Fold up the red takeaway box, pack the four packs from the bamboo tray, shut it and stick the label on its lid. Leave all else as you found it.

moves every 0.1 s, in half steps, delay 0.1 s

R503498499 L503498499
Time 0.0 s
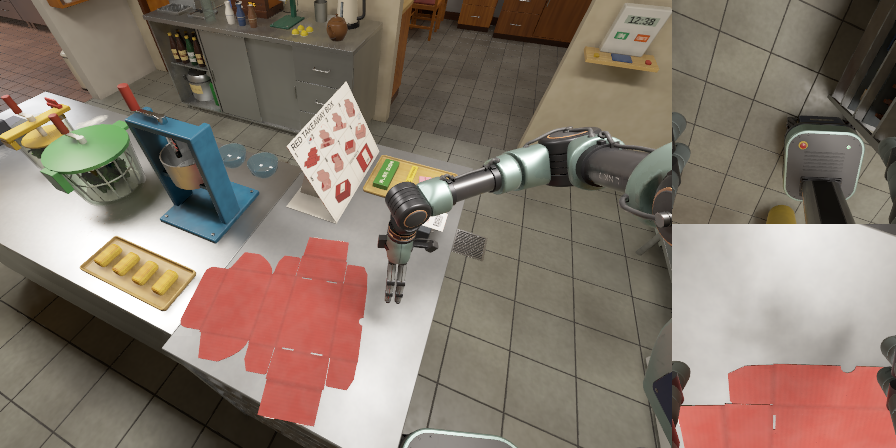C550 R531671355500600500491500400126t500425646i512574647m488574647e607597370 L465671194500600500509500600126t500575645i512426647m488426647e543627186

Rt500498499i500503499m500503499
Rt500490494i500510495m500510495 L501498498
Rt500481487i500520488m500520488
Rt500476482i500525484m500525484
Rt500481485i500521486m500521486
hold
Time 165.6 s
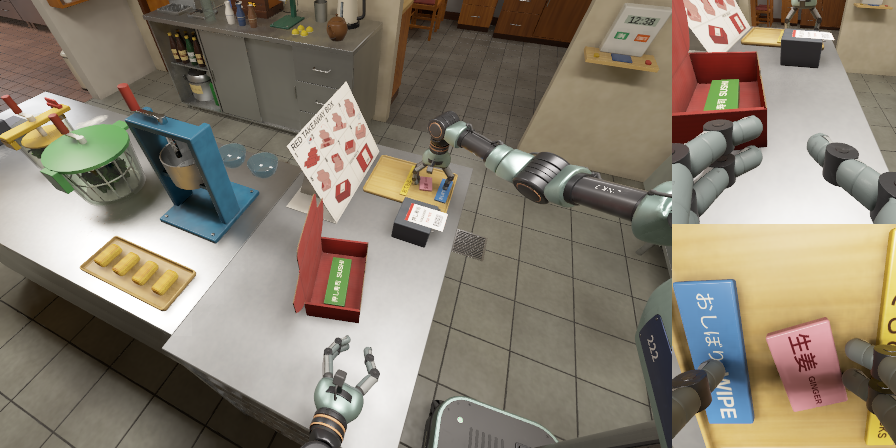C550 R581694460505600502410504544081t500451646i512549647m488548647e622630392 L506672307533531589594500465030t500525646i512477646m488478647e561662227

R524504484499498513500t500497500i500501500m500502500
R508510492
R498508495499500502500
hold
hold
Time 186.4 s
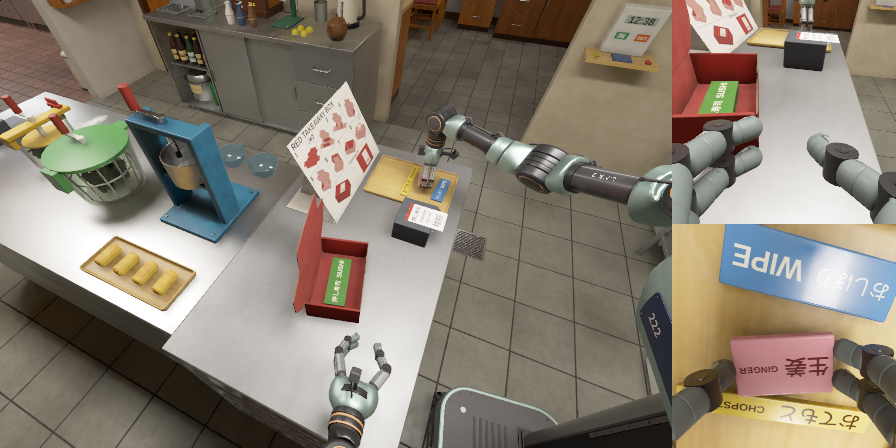C550 R575693464500600499480499402066t500458645i512541647m488541647e625631402 L511672309527531591596500471030t500525646i512477646m488478647e571662232

R500416496
R492402484502500501500
R480416464503500503500
R461444438501498507500
R445474417501498509500
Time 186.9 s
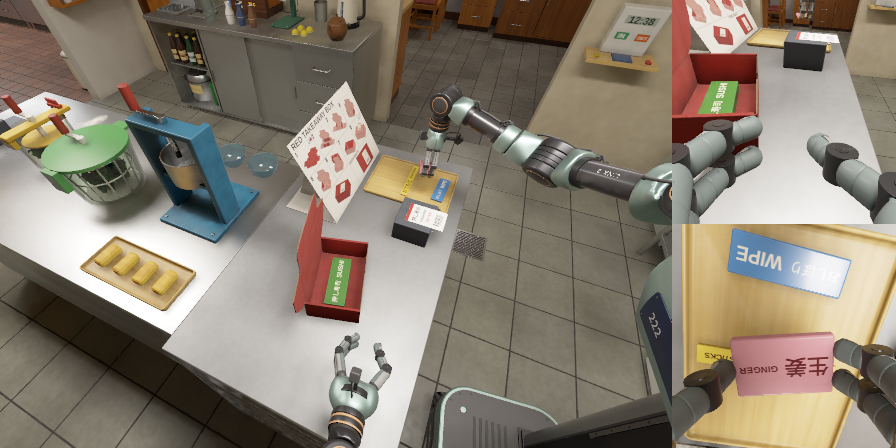C550 R572674460498600501480501402066t500458645i512541647m488541647e629628404 L511672309527531591596500471030t500525646i512477646m488478647e571662232

R436492404500498511500
R434496404500498511500
R435498406500498511500
R436498404500498511500
R434496404502498512500
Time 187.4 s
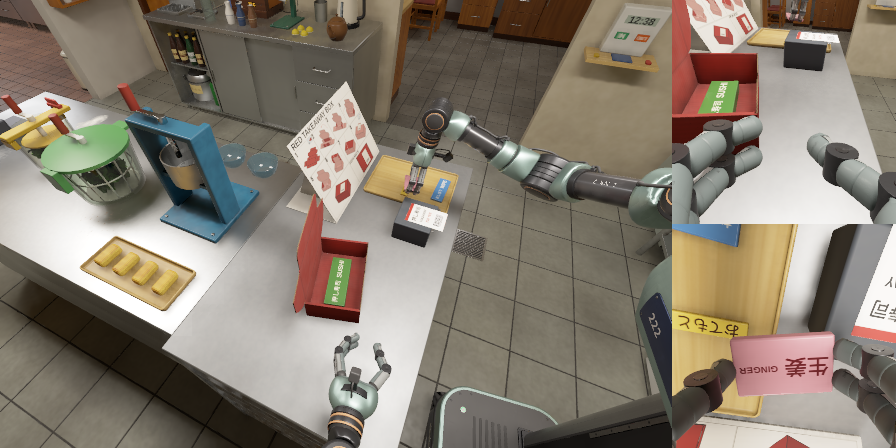C550 R554672436489599502482500402066t500458645i512541647m488541647e629636400 L511672309527531591596500471030t500525646i512477646m488478647e571662232

R435496406503498510500
R437496407501498509500
R437496407500498511500
R435496406502498512500
R436496404502500512500
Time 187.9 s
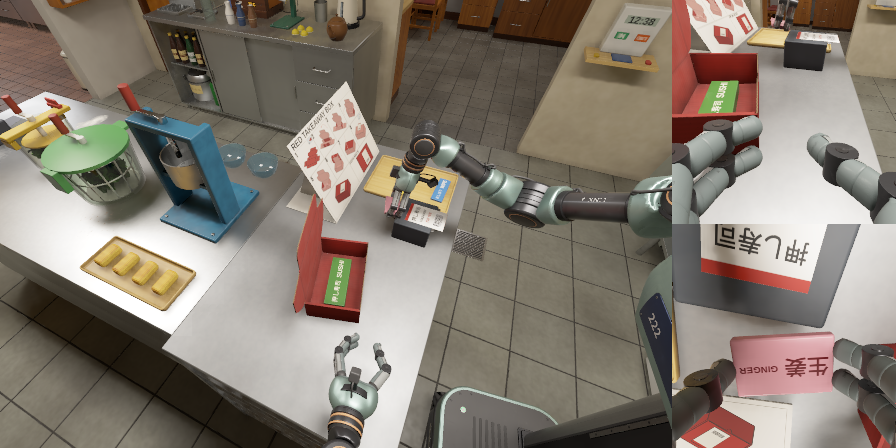C550 R537672411479598503483500401066t500458645i512541647m488541647e619647387 L511672309527531591596500471030t500525646i512477646m488478647e571662233

R435496406501498509500
R435498406501498509500
R435498406501498509500
R437498407499498508500
R436500409495498502500
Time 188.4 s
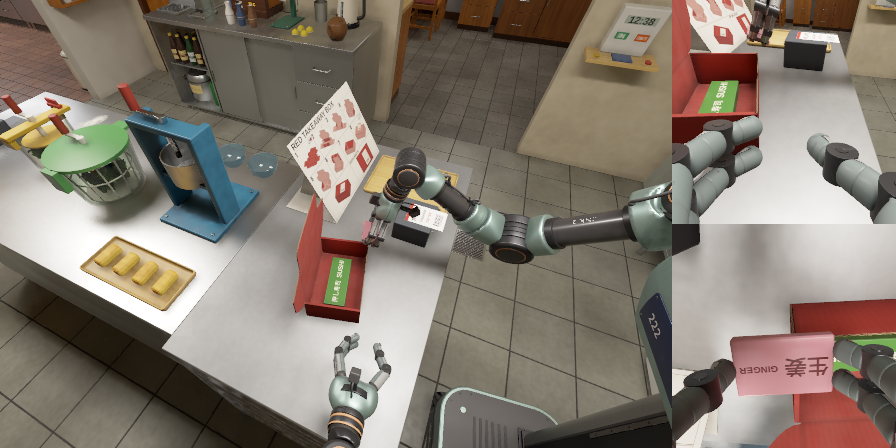C550 R519672386471596503485499401066t500458645i512541647m488541647e603655366 L511672309527531591596500471030t500525646i512477646m488478647e571662233

R434504408492498494500
R434508408486498488500
R440510415483500484500
R464506446487500488500
R490500483
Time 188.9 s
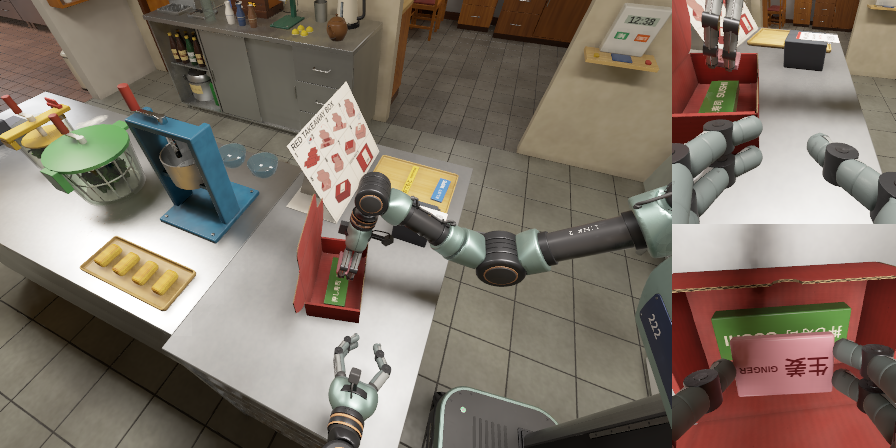C550 R502674362480598492485489402066t500458645i512541647m488541647e586648348 L511672309527531591596500471030t500525646i512477646m488478647e571662233

hold
hold
hold
hold
R502500501
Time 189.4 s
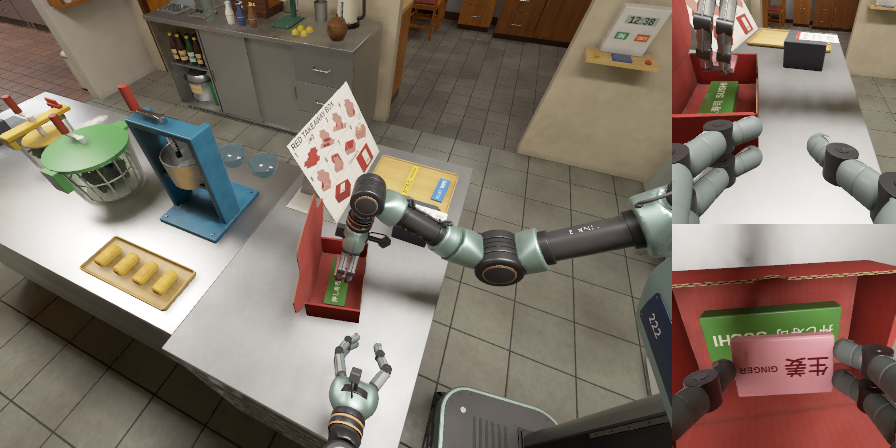C550 R501674362480598492485489402066t500458645i512541647m488541647e584646347 L511672309527531591596500471030t500525646i512477646m488478647e571662233

hold
hold
R502498501
hold
hold
R496506498506500485500
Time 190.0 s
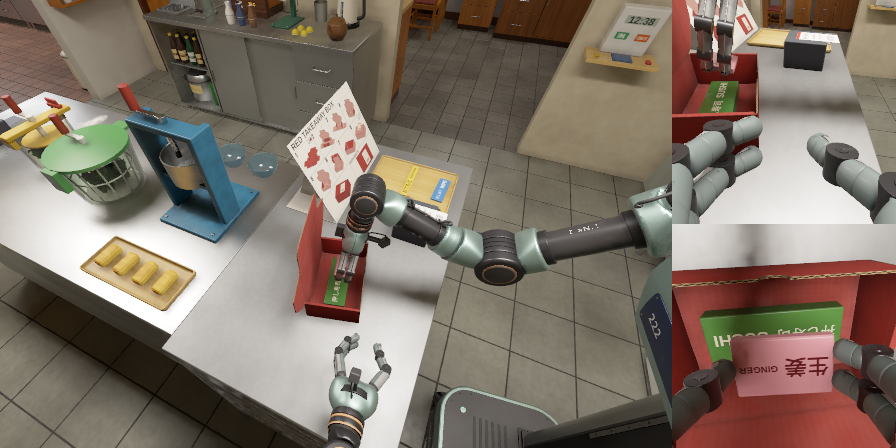C550 R501675362480598492485489402066t500458645i512541647m488541647e585646347 L511672309527531591596500471030t500525646i512477646m488478647e571662233

R493518497511500472500
R489532495513498473500
R488544497510498480500
R489552500506500490500
R491552501
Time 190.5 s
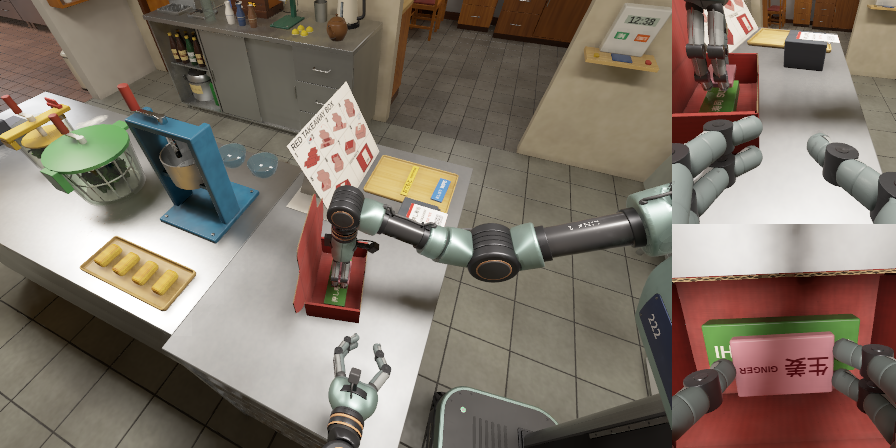C550 R499682362498600499485499401066t500458645i512541647m488541647e577637345 L511672309527531591596500471030t500525646i512477646m488478647e571662233

R496540500
R497526501
R500512500
hold
hold
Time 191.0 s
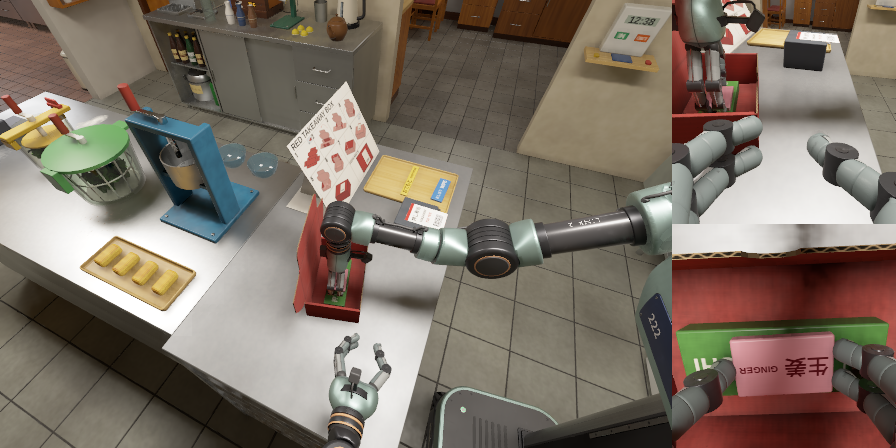C550 R497691362500600500485500401066t500458645i512541647m488541647e576635345 L511672309527531591596500471030t500525646i512477646m488478647e571662233

Rt500505500i500496500m500496500
R505500498t500502500i500498500m500499500
R504498500t500499500i500501500m500501500
R503490499t500498500i500502500m500502500
R507464499497500507500t500497500i500504500m500504500
R512434498493500517500t500496500i500505500m500505500
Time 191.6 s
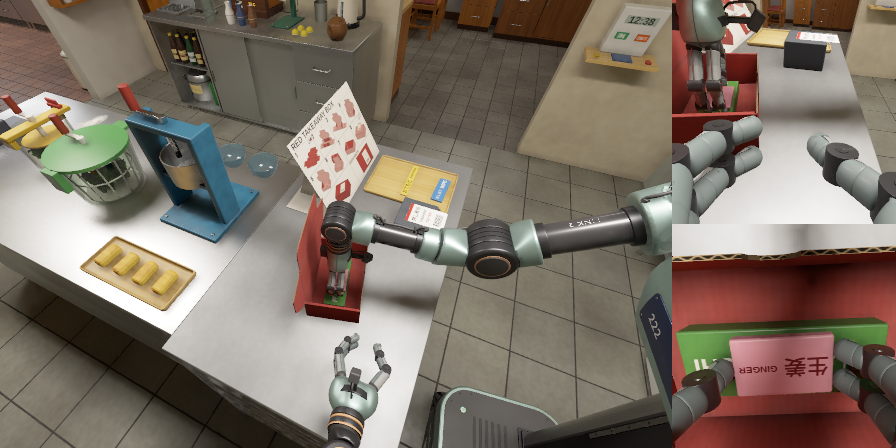C550 R497691362500600500485500401069t500456645i512542647m488542647e576635345 L511672309527531591596500471030t500525646i512477646m488478647e571662233

R525426508490504524500t500496500
R536432517489510528500
R551446534490520529500
R567460558494534526500
R579476576496544520500
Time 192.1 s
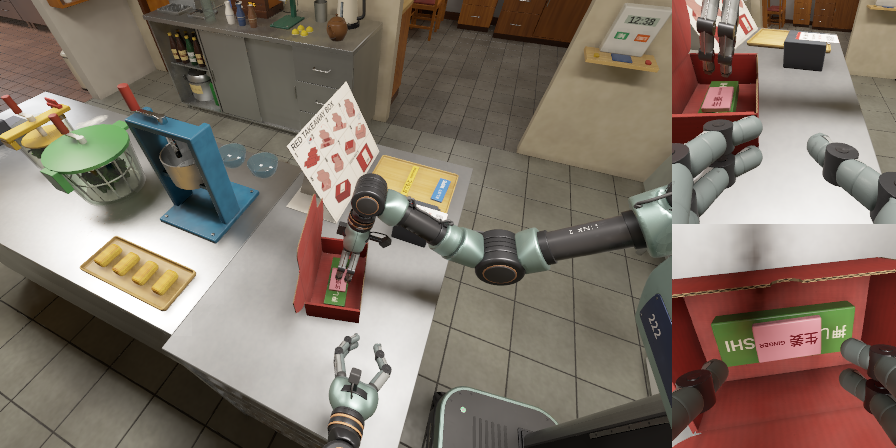C550 R504675366478597493478488403077t500452645i512546647m488547647e587649349 L511672309527531591596500471030t500525646i512477646m488478647e571662233

R586482585497550518500
R583486582497550514500
R585490583496550505500
R581494581493548497500
R581498583490550492500
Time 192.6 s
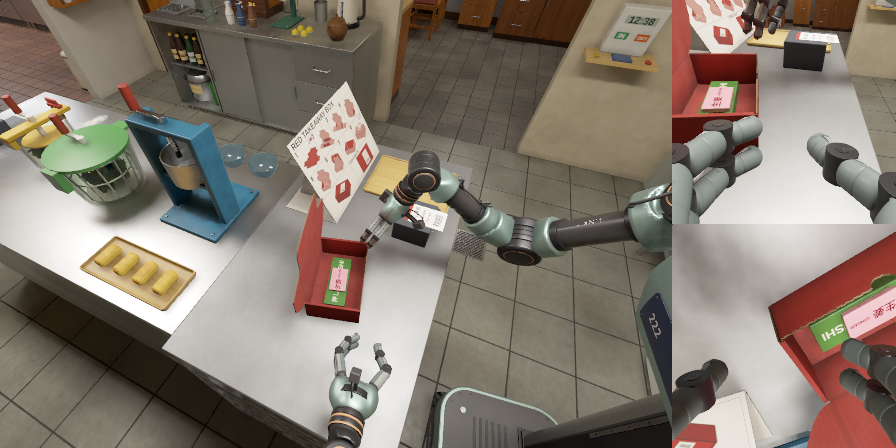C550 R523670385463593503445481419078t500452645i512547647m488547647e612658369 L511672309527531591596500471030t500525646i512477646m488478647e571662233

R578500584490550487500
R582502585489550485500
R581502583490548483500
R581502583490548483500
R581502583489548485500
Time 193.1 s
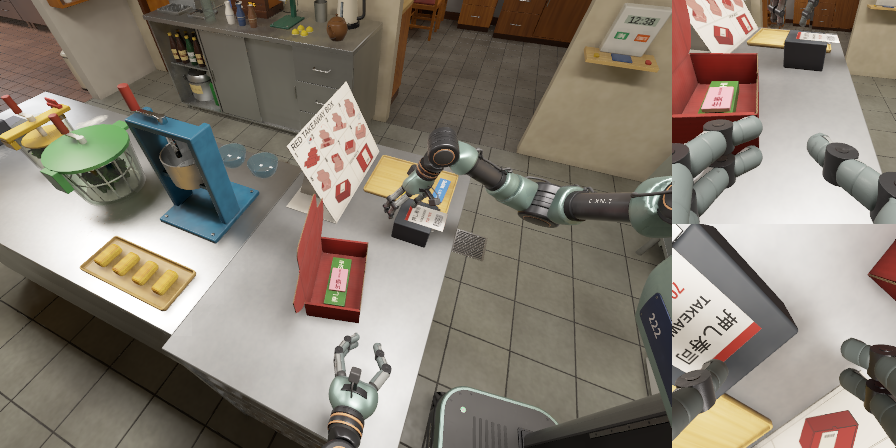C550 R546671410478597509411483457078t500452645i512547647m488547647e630648391 L511672309527531591596500471030t500525646i512477646m488478647e571662233

R581504583489548485500
R582506584489550485500
R581508583488550487500
R579512582489548489500
R579518580489548491500
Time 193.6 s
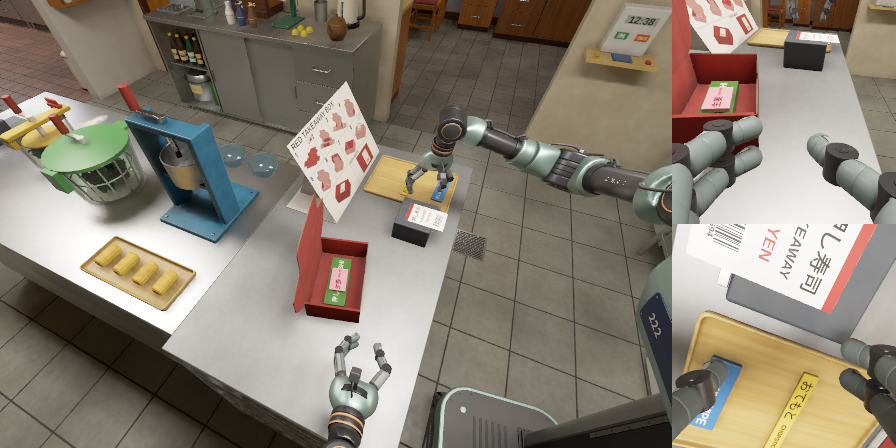C550 R568673433495600504400495502078t500452645i512547647m488547647e644632404 L511672309527531591596500471030t500525646i512477646m488478647e571662233

R579522580489548491500
R581522583489550491500
R568518567492542494500
R539510536497524497500
R512502507501506498500
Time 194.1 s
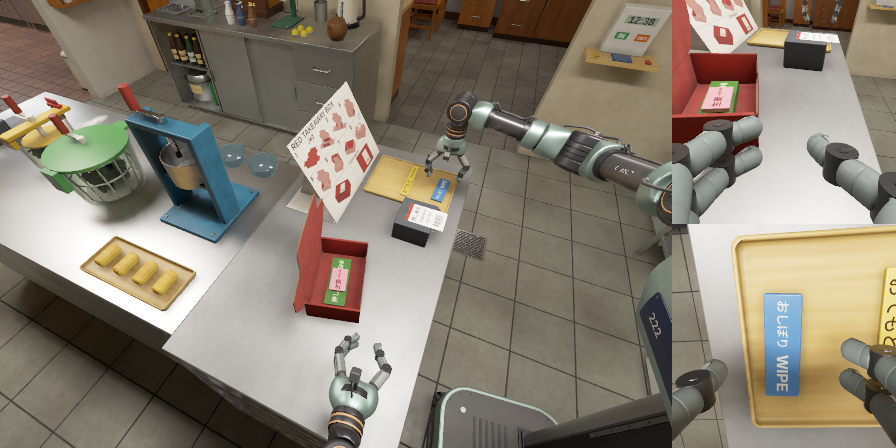C550 R586678453502600495409504542078t500452645i512547647m488547647e648623408 L511672309527531591596500471030t500525646i512477646m488478647e571662232

hold
hold
hold
hold
R502496494
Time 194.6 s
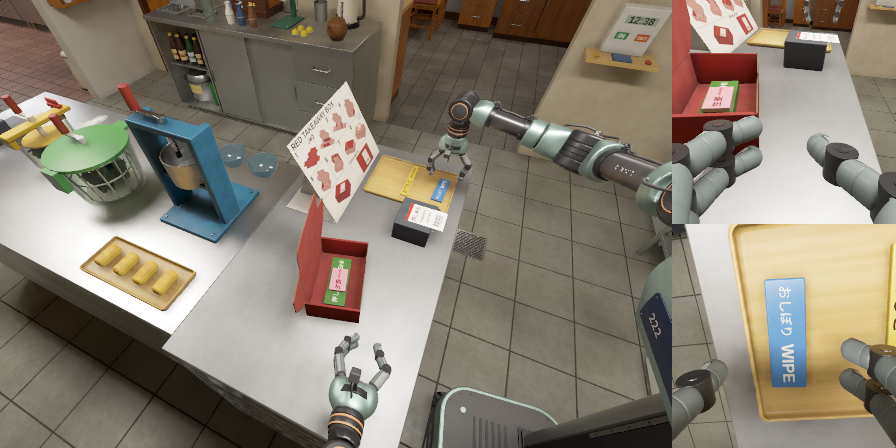C550 R589679456503600494412505547078t500452645i512547647m488547647e648623408 L511672309527531591596500471030t500525646i512477646m488478647e571662232

hold
hold
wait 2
Rt500497501i500503501m500503501
Rt500489502i500511501m500511501
Rt500482502i500518501m500519501
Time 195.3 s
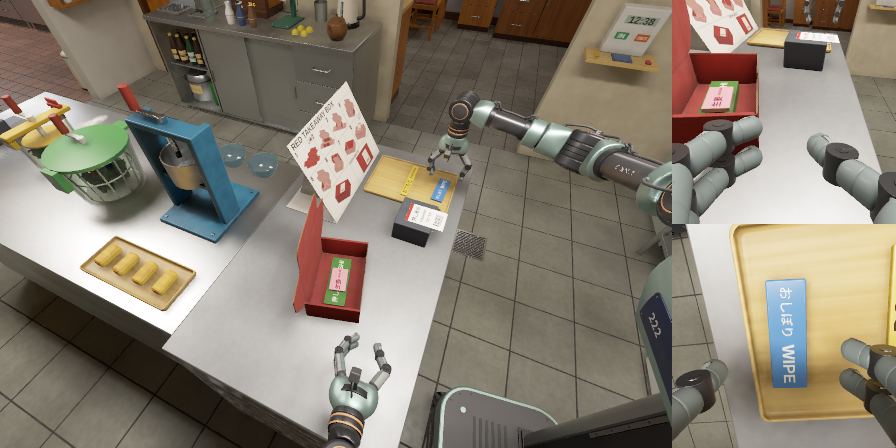C550 R589679456503600494412505547079t500452646i512547647m488547647e648623408 L511672309527531591596500471030t500525646i512477646m488478647e571662232

Rt500479500i500519500m500519500
Rt500483499i500518499m500518499
Rt500490498
Rt500495499i500506499
Rt500498499
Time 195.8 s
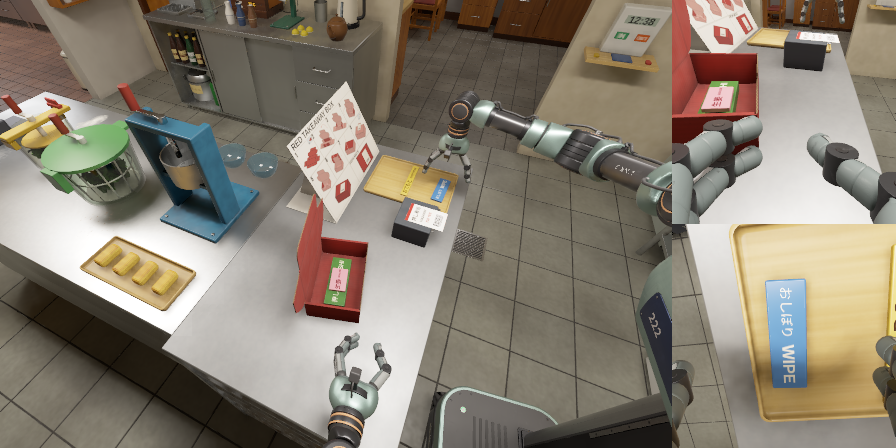C550 R589679456503600494412505547126t500428647i512571647m488571647e648623408 L511672309527531591596500471030t500525646i512477646m488478647e571662232

R501498498t500500499
R486512507i500499500m500499500
R465532516503500499500
R450544521504500500500
R445544523505498498500
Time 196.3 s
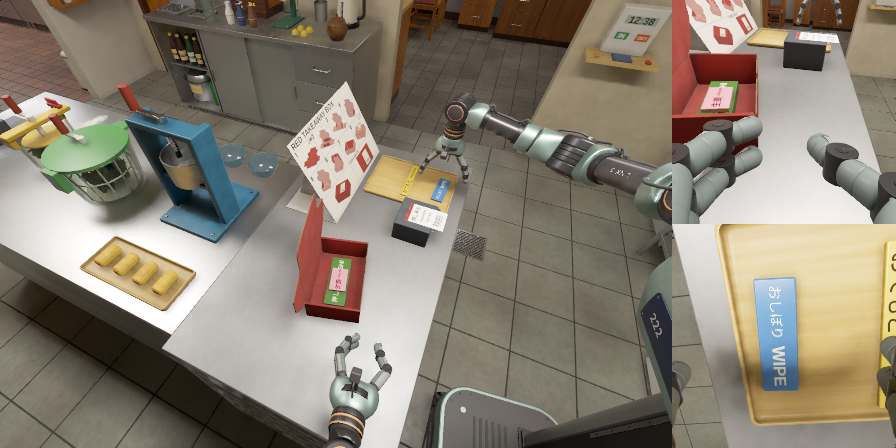C550 R586682458503600494412505547126t500426645i512573647m488573647e641628406 L511672309527531591596501471030t500525646i512477646m488478647e571662232

R455540520505498498500
R467538512
R484532507504500500500
R496524500
R501512498
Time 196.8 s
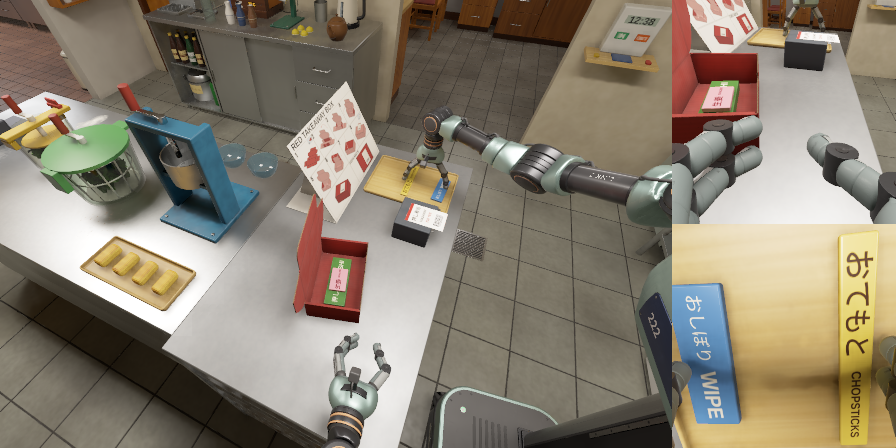C550 R575694463504600497412505546126t500426645i512573647m488573647e621630401 L511672309527531591596500471030t500525646i512477646m488478647e571662232

R502502496
hold
Rt500500501
Rt500503501i500498500m500498500
R498500499t500512501i500490500m500490500
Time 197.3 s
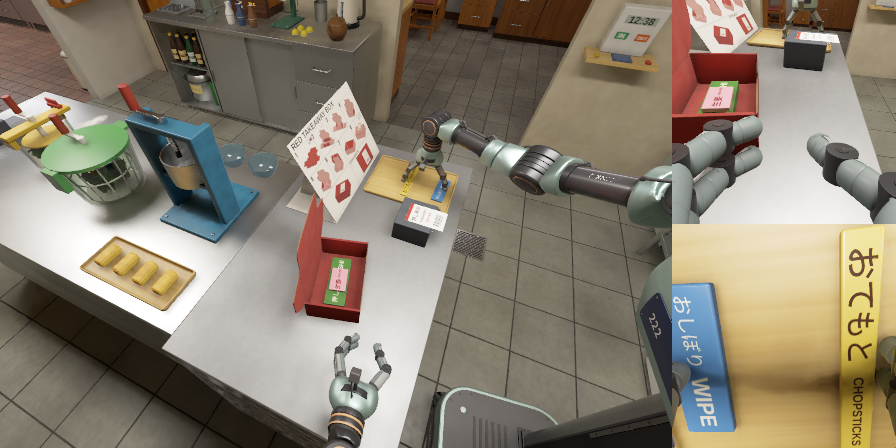C550 R575696463504600498412505546126t500425645i512573647m488573647e621631401 L511672309527531591596500471030t500525646i512477646m488478647e571662232

R492500503i500489500m500489500
R488500504500500500500t500508501i500498500m500497500
R488502504i500499501m500499501
R493504501500500500500t500507502i500497501m500497501
Rt500508502
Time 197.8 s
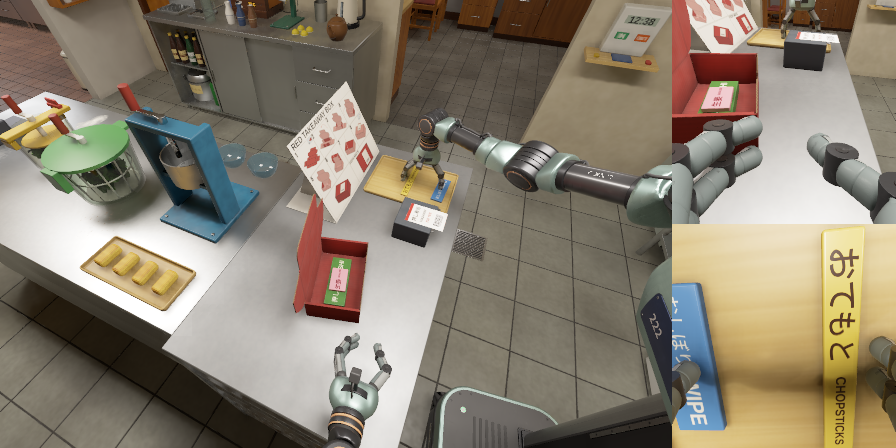C550 R572695464504600498412505547116t500433646i512566647m488565647e615627401 L511672309527531591596500471030t500525646i512477646m488478647e571662233

hold
R502504496t500507501i500496500
Rm500497500
Rt500506501
Rt500506501i500497500m500496500
R502504496500500500500
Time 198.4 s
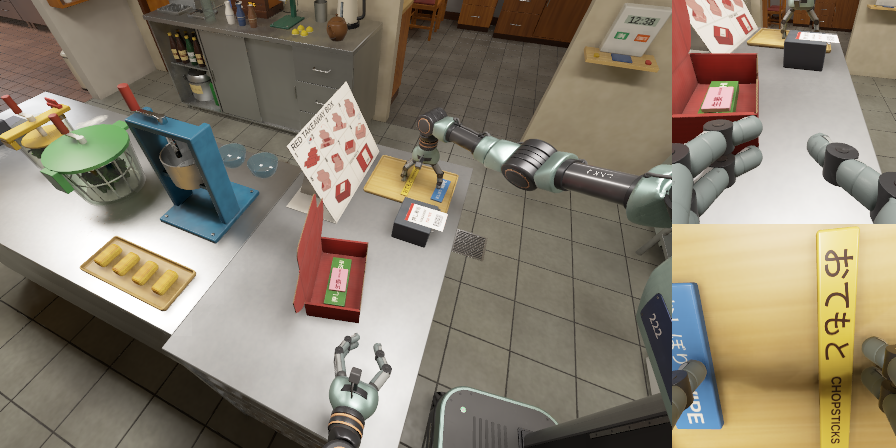C550 R572695464505600498412505546108t500437646i512561647m488562647e614626400 L511672309527531591596501471030t500525646i512477646m488478647e571662233

R502494496t500506500i500497500m500497500
R504482495t500506500i500496500m500496500
R514470493t500505500i500496500m500496500
R528462485501500503500t500504500i500496500m500496500
R539462479502502505500t500496499i500501499m500501499
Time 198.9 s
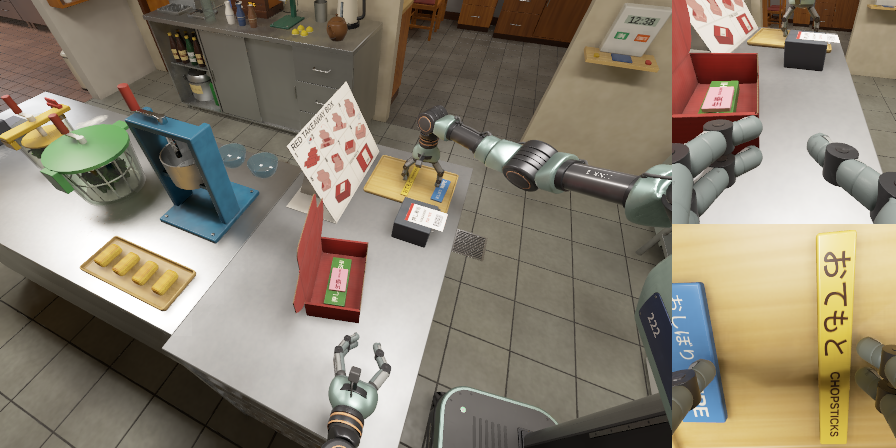C550 R573693464505600498412506546097t500443646i512557647m488558647e617628401 L511672309527531591596500471030t500525646i512477646m488478647e571662233

R542464476501500507500t500504499i500494499m500494499
R542466476502500505500t500508499i500490499m500490499
R540468477502500505500t500511500i500488500m500489500
R527476481t500509499i500487493m500488494
R513486490t500506497i500487488m500488489
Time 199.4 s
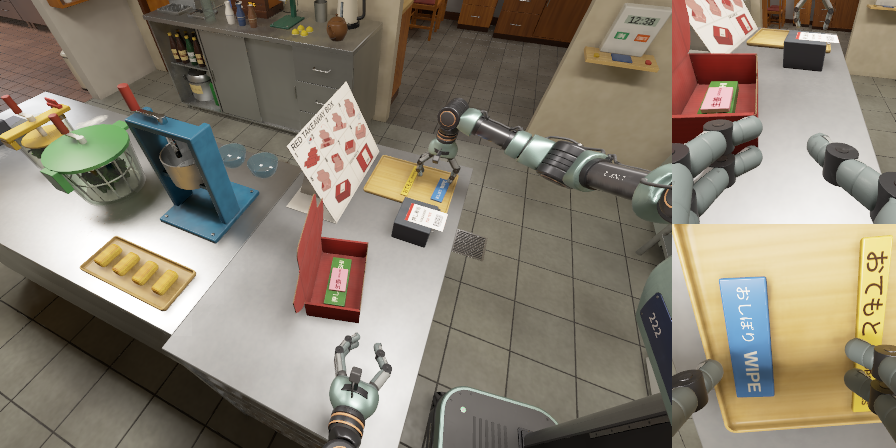C550 R583684459501600500412501547081t500450646i512547646m488548646e641629405 L511672309527531591596500471030t500525646i512477646m488478647e571662232

Rt500504497i500489486m500487486
Rt500505494i500496493m500495493
Rt500507491i500498495m500497494
Rt500505493
Rt500504494
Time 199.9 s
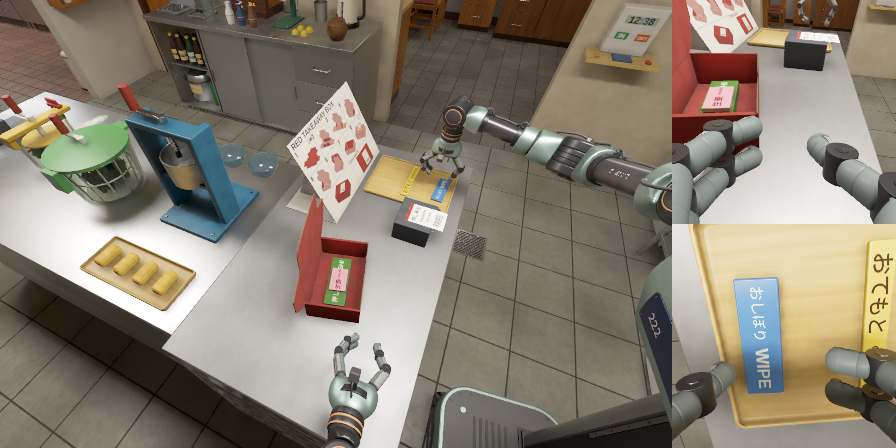C550 R584683458500600500412500547057t500460640i512533633m488534634e644627406 L511672309527531591596500471030t500525646i512477646m488478647e571662232

Rt500502496
Rt500503495
R502508496t500499504i500511515m500511515
R504528495501500503500t500490512i500510514m500510514
R507542494t500487513
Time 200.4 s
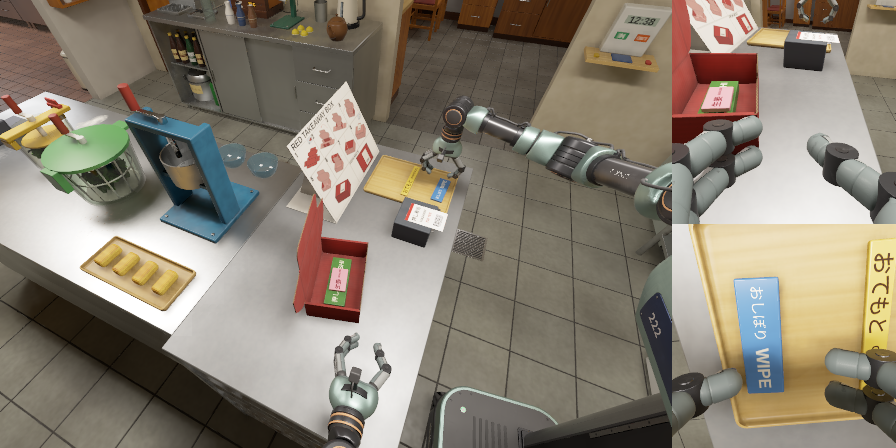C550 R584683458500600500412500547053t500465632i512534634m488535634e644627406 L511672309527531591596500471030t500525646i512477646m488478647e571662232

R507546494i500505504m500505504
R504534495t500496503
R504516495
hold
hold
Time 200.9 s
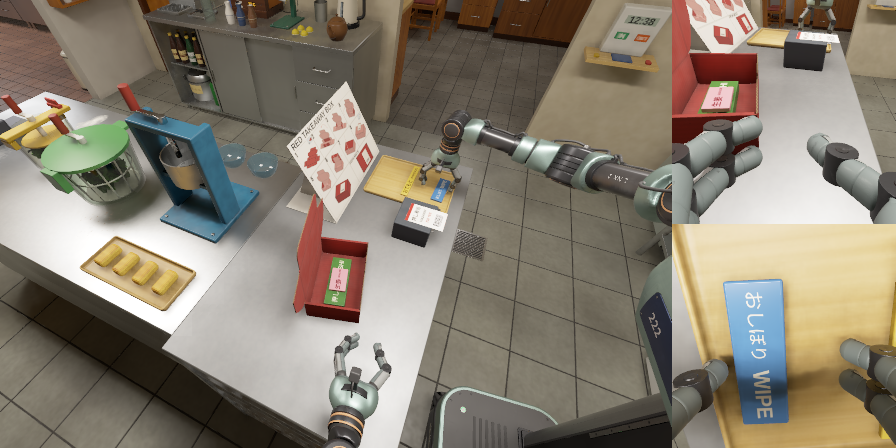C550 R585693458499600500412499547077t500452646i512546646m488546646e645631404 L511672309527531591596500471030t500525646i512477646m488478647e571662232

hold
R501498498
hold
R499504497
R498508499
R496508500
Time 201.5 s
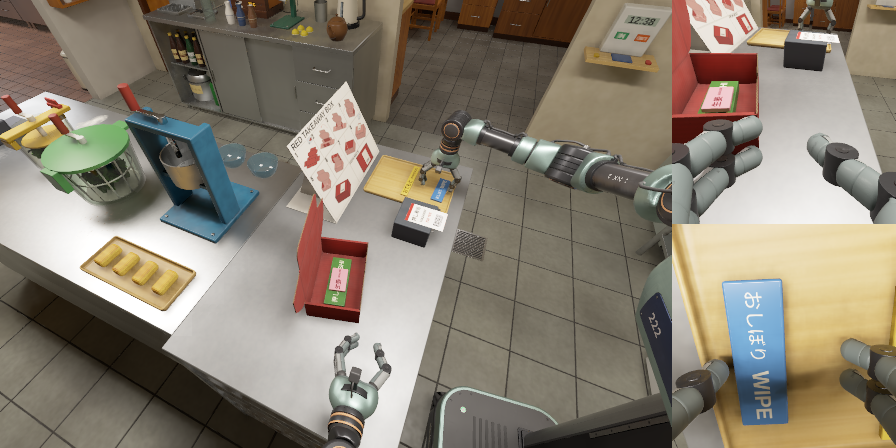C550 R585693458499600500412499547077t500453645i512546646m488547646e644631404 L511672309527531591596500471030t500525646i512477646m488478647e571662232

R496506500
R490502503
R486500507
R482496508
R484496507
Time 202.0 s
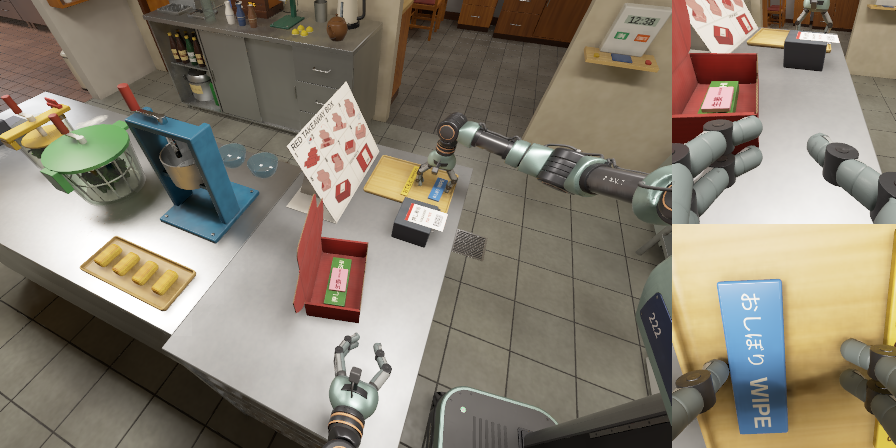C550 R582696459499600500412499547077t500453645i512546646m488547646e639633403 L511672309527531591596500471030t500525646i512477646m488478647e571662232

hold
R498498499
hold
R502496496
hold
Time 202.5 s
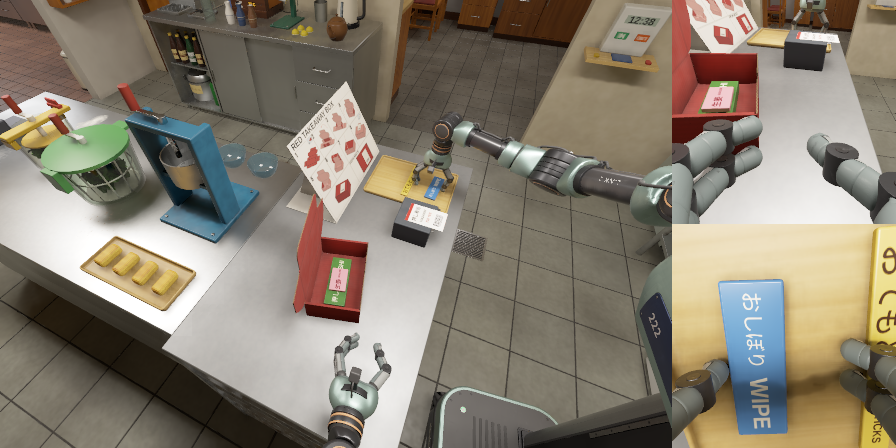C550 R580696460499600500412499547077t500453645i512546646m488547646e635634402 L511672309527531591596500471030t500525646i512477646m488478647e571662232

Rt500504497i500495497m500495497
R506496496t500509492i500487487m500487487
R509494493500502500500t500512487i500486485m500486485
R512494492501504498500t500512491i500498499m500498499
R512494492t500505499i500501502m500500502
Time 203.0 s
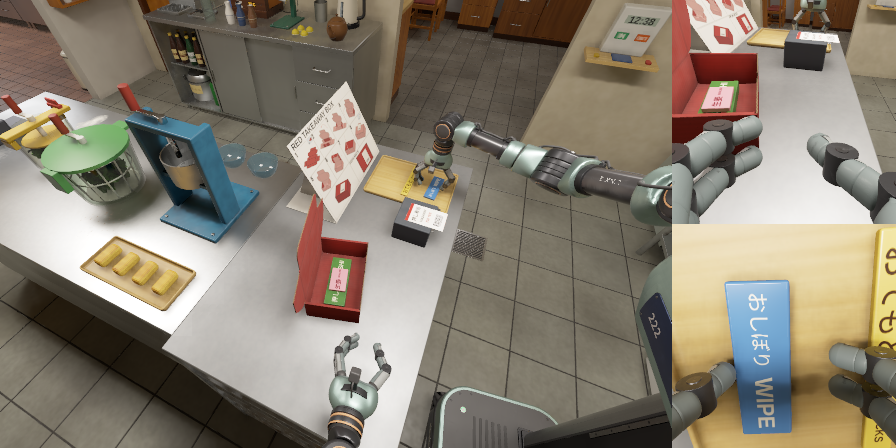C550 R580696460499600500412499547056t500461639i512534636m488535636e637634402 L511672309527531591596500471030t500525646i512477646m488478647e571662232

R513498490t500499500i500498496m500498496
R512502492t500497499i500497493m500496493
R512502492t500500494i500497493m500497493
R509502493t500503494i500499497m500499497
R509500495t500501500i500499500m500499500
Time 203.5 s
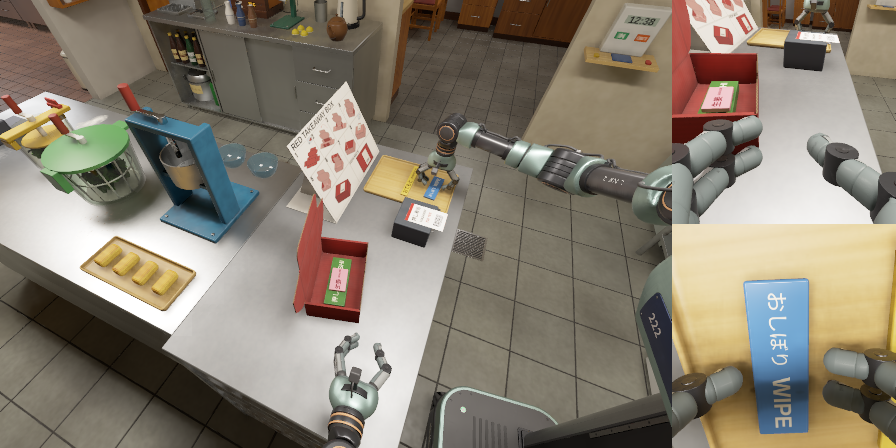C550 R583696458500600500412500548050t500465633i512532632m488532632e641633403 L511672309527531591596500471030t500525646i512477646m488478647e571662232

Rt500499501i500499500m500499500
Rt500499502i500499500m500499500
Rt500502500i500497499m500497499
R502498496t500501498i500500499m500500499
R499506497t500502498
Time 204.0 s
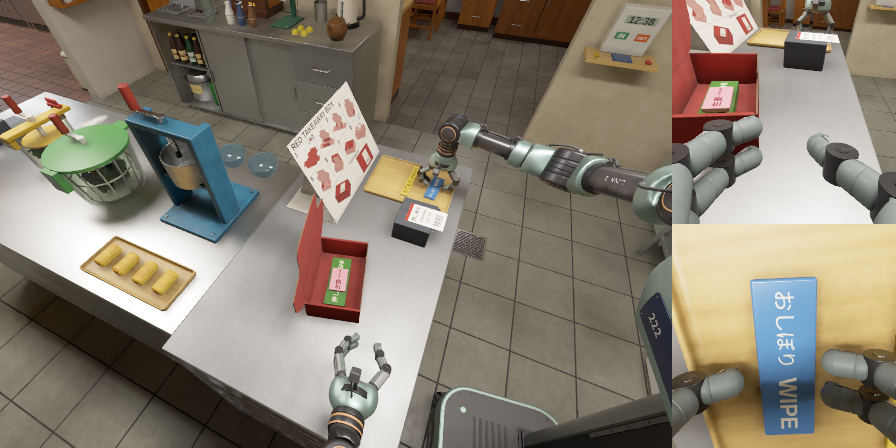C550 R584696458500600500412500548046t500467632i512530631m488530631e642633403 L511672309527531591596500471030t500525646i512477646m488478647e571662232

R499514497t500501498i500501500
R499516497m500501500
R501510498500502500500
R503504499
hold
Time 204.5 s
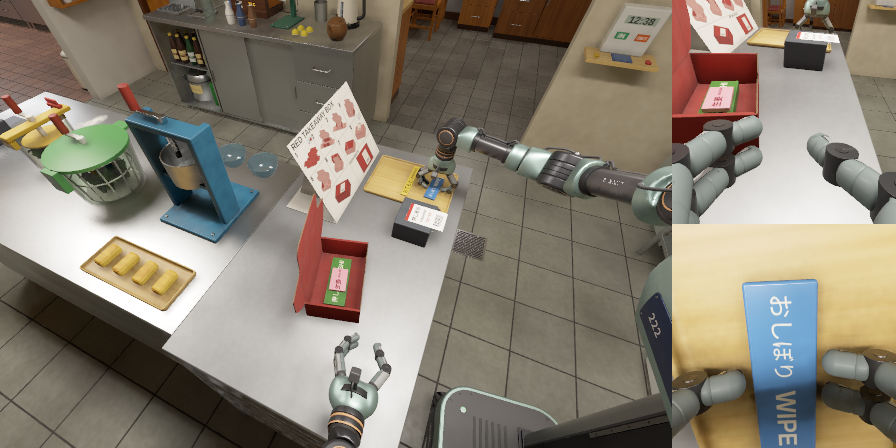C550 R583700458500600500413500549046t500468630i512531630m488531630e640635402 L511672309527531591596500471030t500525646i512477646m488478647e571662232

hold
R502496496
Rt500503500i500496500m500496500
Ri500495500m500495500
Rt500506500
Rt500505500i500495500m500495500
Ri500495500m500495500
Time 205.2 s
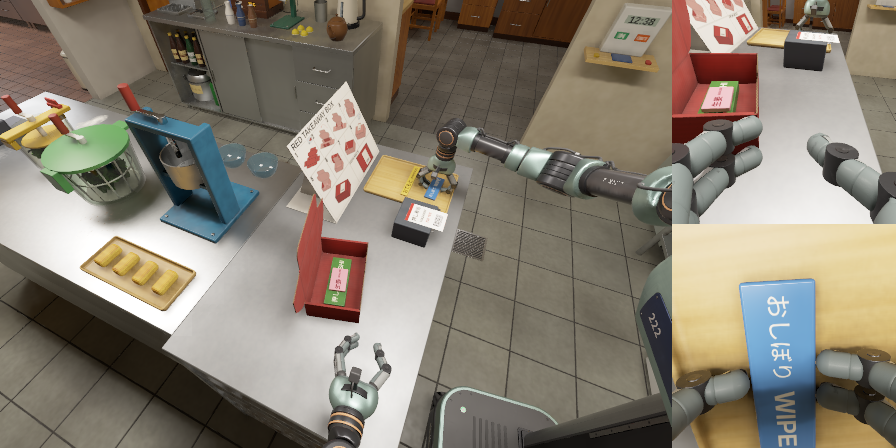C550 R584700458500600500413500549039t500471630i512527630m488527630e640635402 L511672309527531591596500471030t500525646i512477646m488478647e571662232

Rt500499499i500499500m500499500
R502500496t500501498i500498499m500499499
Rt500502498m500499499
Rt500504499i500497499m500497499
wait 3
R501500498
hold
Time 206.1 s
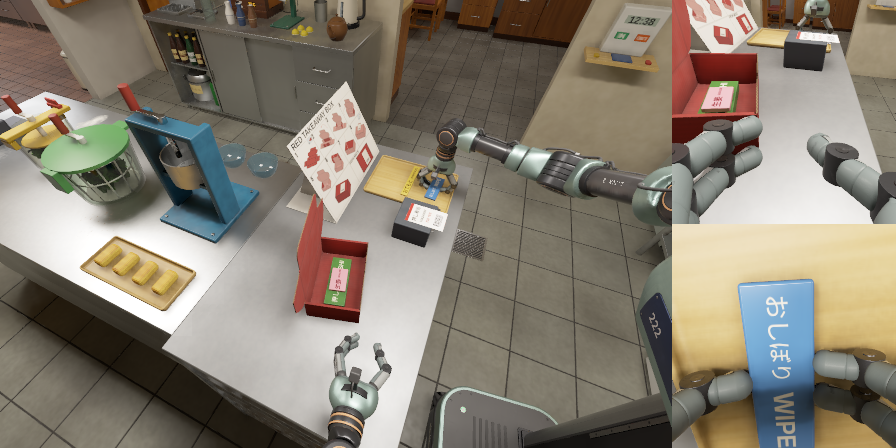C550 R584700458500600500413500549036t500472629i512525630m488525630e640635402 L511672309527531591596500471030t500525646i512477646m488478647e571662232

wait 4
R501496498
R503494499
R503490497
R503484497
R502478496
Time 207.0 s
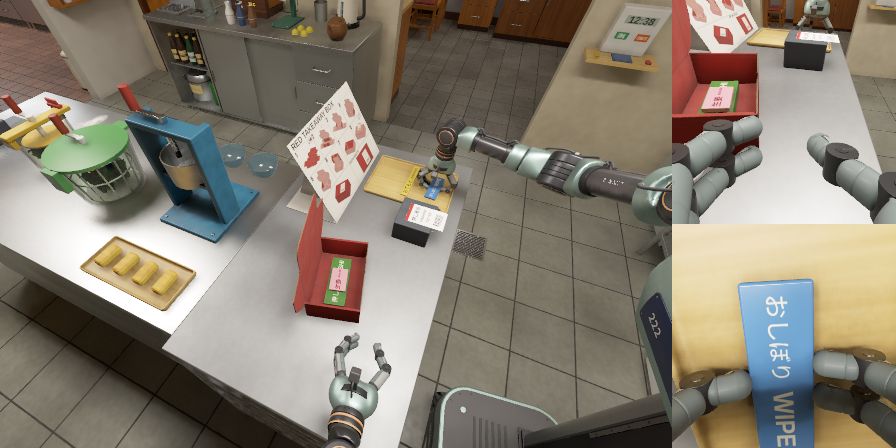C550 R584700458500600500413500549036t500472629i512525630m488525630e640635402 L511672309527531591596500471030t500525646i512477646m488478647e571662233

R501478498
R503484499
hold
R502496496
hold
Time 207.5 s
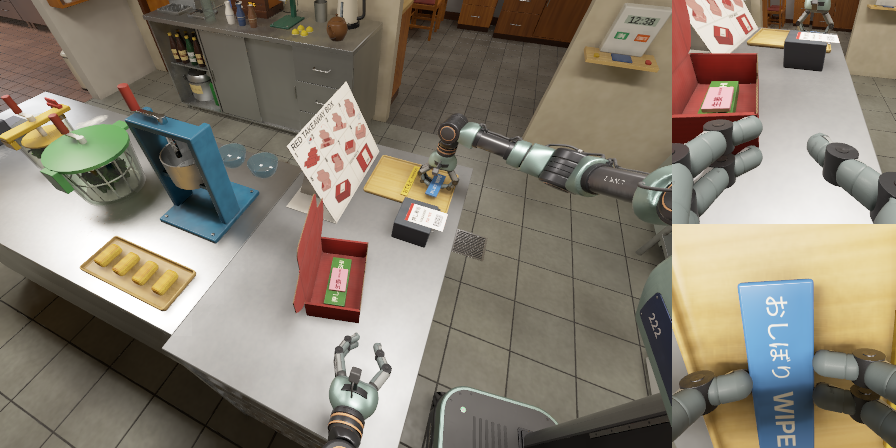C550 R584696458500600500413500549036t500472629i512525630m488525630e641633403 L511672309527531591596500471030t500525646i512477646m488478647e571662232

R502490496
R502454496
R500418496
R490404483499498502500
R474408463500494504500
R452436437500492506500
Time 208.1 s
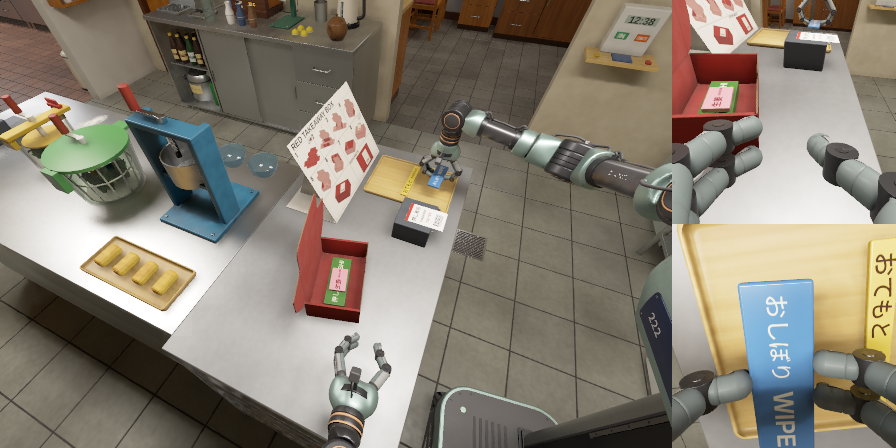C550 R582683457499600500413499548036t500472629i512525630m488525630e644628406 L511672309527531591596500471030t500525646i512477646m488478647e571662232

R434464419501490509500
R423478410500490511500
R421480407500490511500
R424482410500490511500
R425482409500490511500
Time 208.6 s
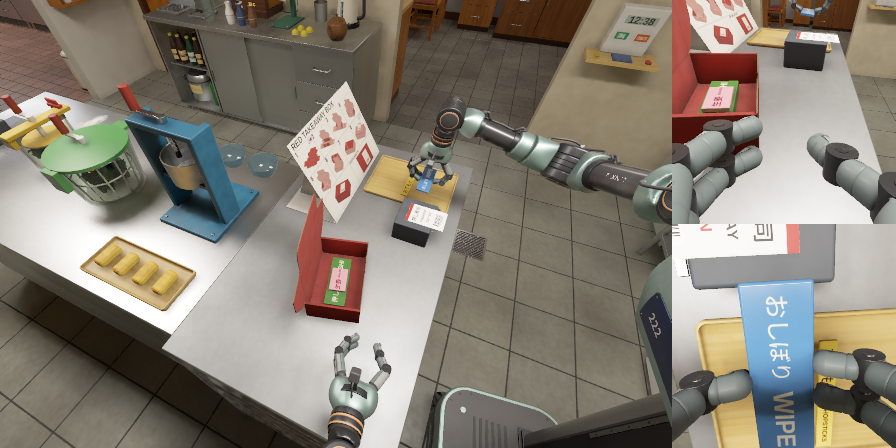C550 R565673437492600500409492541036t500472629i512525630m488525630e641632404 L511672309527531591596500471030t500525646i512477646m488478647e571662232

R424480410500490511500
R423480410500490511500
R423480410500490511500
R425480409502488512500
R425482409502488512500
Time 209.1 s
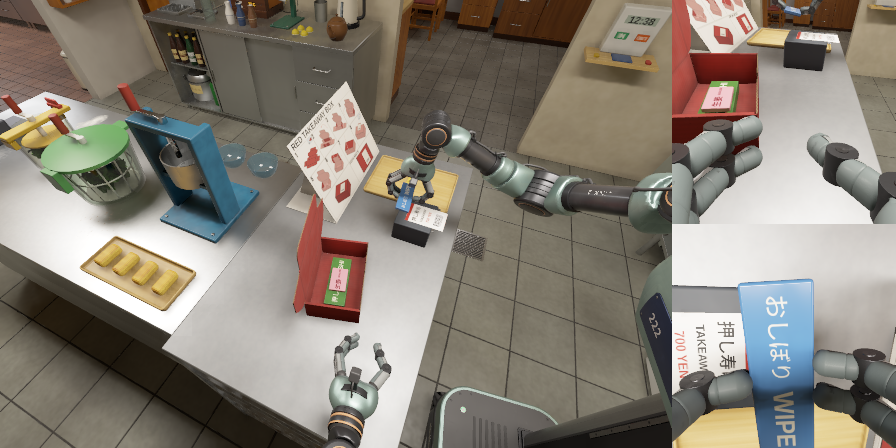C550 R544668413482598499407483532036t500472629i512525630m488525630e624644392 L511672309527531591596500471030t500525646i512477646m488478647e571662233

R424482410500490511500
R424482412501490509500
R423482408501490509500
R425490409500490504500
R424502410501490498500
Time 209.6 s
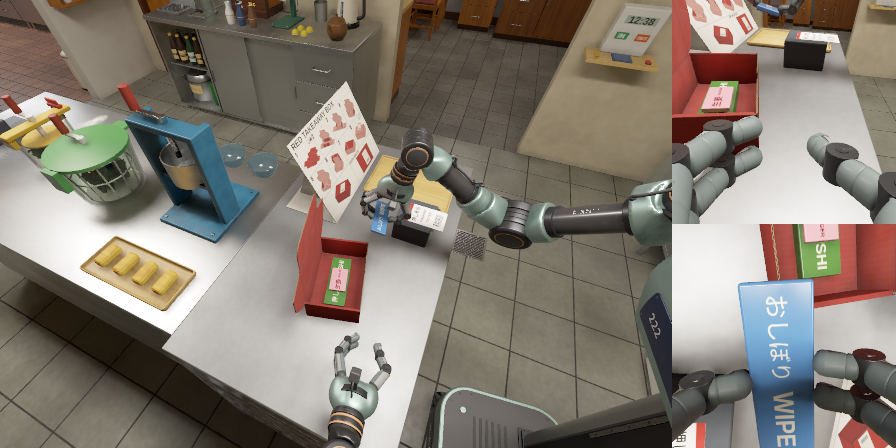C550 R523664390473596498406475523036t500472629i512525630m488525630e603651372 L511672309527531591596500471030t500525646i512477646m488478647e571662233

R429524415499492487500
R435542417497494475500
R450548432497496471500
R461546447499496471500
R468544457498496473500
